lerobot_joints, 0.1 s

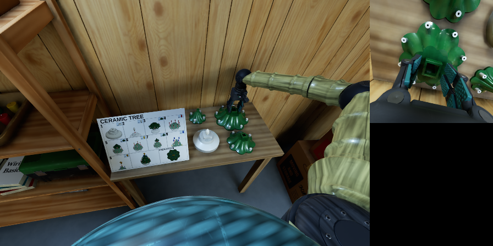R joints 81 65 78 83 88 69 32, 752 -574 98, 0 0 -100, 24 97 0, 56. Torso joints 742. Base. Head -19 49. Camera 124 -27 847, 62 -21 -76, -32 -95 0
{"j1.pos": 80.8, "j2.pos": 65.3, "j3.pos": 77.7, "j4.pos": 82.9, "j5.pos": 88.5, "j6.pos": 69.1, "j7.pos": 32.3, "grip.pos": 50, "t1.pos": 742.4, "forward.pos": 0.0, "left.pos": 0.0, "turn_left.pos": 0.0, "pan.pos": -18.8, "tilt.pos": 49.3}

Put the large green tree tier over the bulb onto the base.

{"j1.pos": 80.4, "j2.pos": 65.1, "j3.pos": 77.4, "j4.pos": 82.8, "j5.pos": 88.3, "j6.pos": 68.3, "j7.pos": 32.4, "grip.pos": 50, "t1.pos": 742.5, "forward.pos": 0.0, "left.pos": 0.0, "turn_left.pos": 0.0, "pan.pos": -18.6, "tilt.pos": 49.3}
